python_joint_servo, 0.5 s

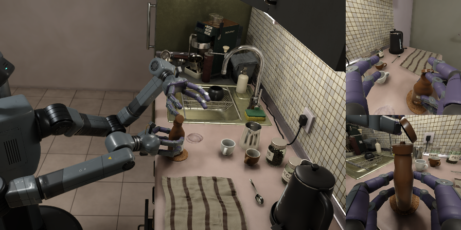R joints 87 -22 -84 62 -83 20 -103, 405 603 78, 3 97 -24, 100 -3 0, 37, tips 23 -27 175, 22 29 175, -22 29 175, -22 -28 175. L joints -24 50 90 102 -85 83 -119, 395 683 214, 97 -3 -26, -3 -100 0, 119, tips 22 69 176, 22 -69 176, -22 -69 176, -22 70 176. Torso joints 398. Camera 1255 -72 853, -68 52 -52, 58 82 7
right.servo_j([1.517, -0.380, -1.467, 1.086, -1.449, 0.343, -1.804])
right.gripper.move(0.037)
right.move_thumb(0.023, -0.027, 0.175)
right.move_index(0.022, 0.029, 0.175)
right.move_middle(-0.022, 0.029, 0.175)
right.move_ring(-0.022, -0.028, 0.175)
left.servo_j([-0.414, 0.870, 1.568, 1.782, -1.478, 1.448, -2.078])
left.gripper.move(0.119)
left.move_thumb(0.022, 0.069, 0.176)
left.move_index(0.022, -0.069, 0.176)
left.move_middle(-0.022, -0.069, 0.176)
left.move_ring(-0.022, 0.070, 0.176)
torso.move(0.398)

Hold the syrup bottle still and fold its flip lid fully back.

right.servo_j([1.514, -0.386, -1.468, 1.075, -1.443, 0.360, -1.811])
right.gripper.move(0.022)
right.move_thumb(0.022, -0.006, 0.167)
right.move_index(0.022, -0.004, 0.162)
right.move_middle(-0.022, -0.004, 0.162)
right.move_ring(-0.022, 0.004, 0.162)
left.servo_j([-0.409, 0.923, 1.501, 1.759, -1.496, 1.384, -2.050])
left.gripper.move(0.120)
left.move_thumb(0.022, 0.069, 0.175)
left.move_index(0.022, -0.070, 0.176)
